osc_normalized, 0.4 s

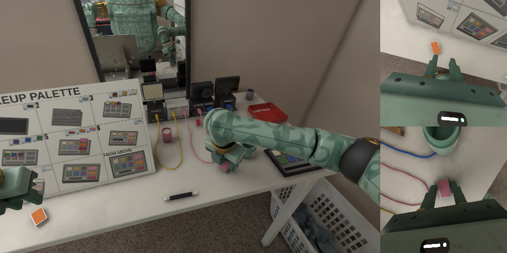R 559 -234 18, 16 -25 -96, -83 -56 1, 38. L 503 278 108, 29 3 -96, 7 -100 -1, 29. Base. Camera 211 -21 489, 76 -19 -62, -25 -97 0

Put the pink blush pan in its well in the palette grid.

[0.002, 0.001, -0.012, 0.000, 0.000, 0.000, 0.32, 0.000, 0.000, 0.000, 0.000, 0.000, 0.000, 0.48, 0.000, 0.000, 0.000]
